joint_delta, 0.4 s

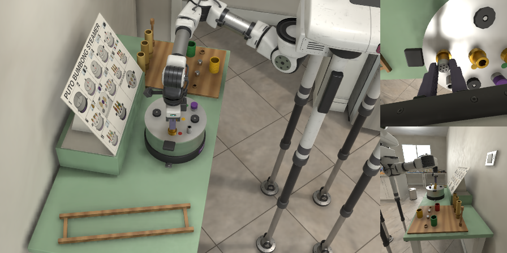R joints 24 100 -88 115 -80 87 80, 604 247 179, -1 0 -100, 19 -98 0, 21. Torso joints 627. Base. Camera 437 1314 1481, 6 -63 -77, -99 -16 5

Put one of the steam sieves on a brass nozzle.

R500499498501497498500520 B500500500
